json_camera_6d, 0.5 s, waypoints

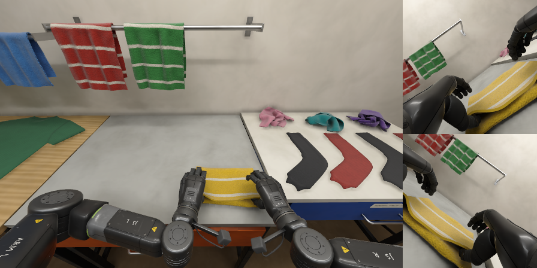R 179 194 521, -13 22 97, -12 -97 20, 55, tips 15 12 124, 21 82 125, 4 82 125, -13 82 122, -28 83 110. L 0 186 533, 13 21 97, -12 97 -20, 55, tips 15 -12 124, 21 -83 125, 4 -82 125, -12 -81 122, -28 -81 110. Base. Head 0 30. Camera 681, 0 -80 -60
{"right": {"position": [0.179, 0.194, 0.521], "rotation": [-0.985, 0.089, -0.151, -0.118, -0.973, 0.200], "gripper": 0.055, "thumb": [0.015, 0.012, 0.124], "index": [0.021, 0.082, 0.125], "middle": [0.004, 0.082, 0.125], "ring": [-0.013, 0.082, 0.122], "little": [-0.028, 0.083, 0.110]}, "left": {"position": [0.000, 0.186, 0.533], "rotation": [0.985, 0.089, -0.151, -0.118, 0.973, -0.199], "gripper": 0.055, "thumb": [0.015, -0.012, 0.124], "index": [0.021, -0.083, 0.125], "middle": [0.004, -0.082, 0.125], "ring": [-0.012, -0.081, 0.122], "little": [-0.028, -0.081, 0.110]}, "base": [0.000, 0.000, 0.000], "head": [0.001, 0.520]}

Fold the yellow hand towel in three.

{"right": {"position": [0.182, 0.193, 0.508], "rotation": [-0.985, 0.098, -0.145, -0.117, -0.985, 0.125], "gripper": 0.056, "thumb": [0.015, 0.011, 0.124], "index": [0.021, 0.082, 0.125], "middle": [0.004, 0.082, 0.125], "ring": [-0.013, 0.082, 0.122], "little": [-0.028, 0.084, 0.109]}, "left": {"position": [-0.003, 0.184, 0.520], "rotation": [0.985, 0.103, -0.142, -0.120, 0.985, -0.124], "gripper": 0.056, "thumb": [0.015, -0.012, 0.124], "index": [0.021, -0.082, 0.125], "middle": [0.004, -0.082, 0.125], "ring": [-0.012, -0.082, 0.122], "little": [-0.027, -0.084, 0.109]}, "base": [0.000, 0.000, 0.000], "head": [0.001, 0.520]}
